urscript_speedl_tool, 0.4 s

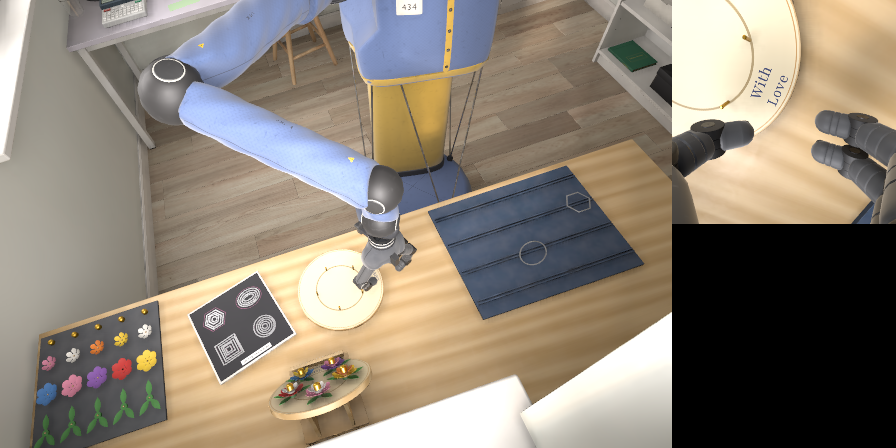R -8 1009 472, -1 100 1, 78 0 62, 53, tips 0 -38 162, 15 37 164, -15 37 164. Base. Camera 1848, -11 84 53, 99 13 0

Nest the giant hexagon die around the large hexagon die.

speedl(in_tool([-0.069, 0.225, 0.003, -0.01, 0.00, -0.04]), a=5)
rq_move(167)
set_thumb([0.000, 0.000, 0.000])
set_index([0.000, 0.000, 0.000])
set_middle([0.000, 0.000, 0.000])
set_base([0.000, 0.000, 0.000])
